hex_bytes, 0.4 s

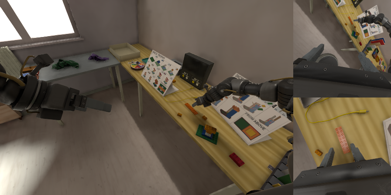R 373 604 586, -13 89 43, 96 0 28, 52. L -155 246 226, 54 74 40, 84 -41 -37, 110. Base. Camera 696, 0 67 74, 100 0 0

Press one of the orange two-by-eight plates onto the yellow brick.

81E82AA308C07EE6A286B800800800800800800000800800800
